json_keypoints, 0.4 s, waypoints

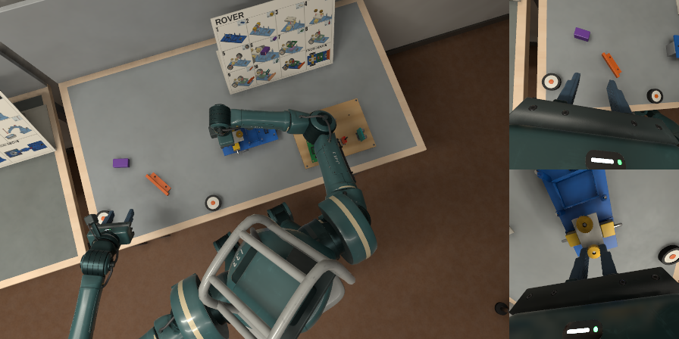R 482 -74 891, -1 0 -100, -97 26 1, 21. L 402 332 974, 56 -25 -79, -41 -91 0, 50. Base. Camera 167 -7 2008, 15 -9 -99, -49 -87 0
{"right": {"points": [483.8, -73.8, 1010.8, 502.2, -78.8, 890.5, 462.2, -68.2, 891.0]}, "left": {"points": [334.1, 362.1, 1067.8, 387.4, 299.8, 973.4, 416.4, 363.9, 973.7]}, "base": [0.0, 0.0, 0.000]}

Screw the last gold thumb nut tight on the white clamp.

{"right": {"points": [482.8, -73.3, 1010.8, 507.0, -80.2, 890.6, 457.3, -66.8, 890.9]}, "left": {"points": [334.1, 362.0, 1067.8, 387.4, 299.7, 973.4, 416.3, 363.8, 973.6]}, "base": [-0.3, -0.1, 0.000]}
